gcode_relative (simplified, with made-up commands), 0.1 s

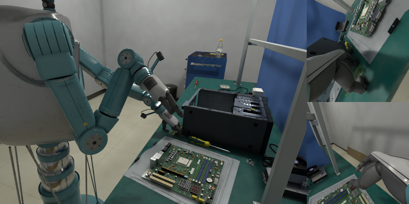R 389 -347 268, 63 -22 -75, -31 -95 2, 19, tips 15 23 125, 15 70 126, 6 44 74. L 555 -66 -2, 29 17 -94, -51 86 0, 22, tips 17 -21 106, 17 -72 108, 6 -44 74. Camera 93 -790 495, 40 84 -36, 91 -42 3

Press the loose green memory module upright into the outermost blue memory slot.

T1 G91 G1 X0.0 Y0.0 Z0.0 A0.0 B0.0 C0.0 S19.3
T2 G91 G1 X0.0 Y0.1 Z0.0 A0.0 B0.0 C0.0 S22.0
